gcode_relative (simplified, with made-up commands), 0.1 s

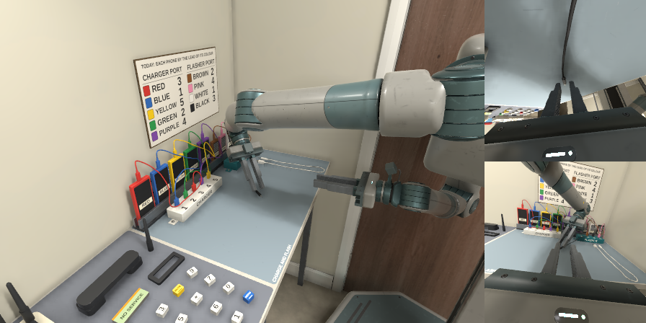R 371 133 113, 96 27 -10, 28 -96 1, 26. L 575 200 29, -67 21 -71, -30 -95 0, 22. Base. Camera 7 815 569, 64 -61 -46, -69 -72 -1

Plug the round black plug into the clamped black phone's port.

T2 G91 G1 X0.2 Y-0.1 Z-1.5
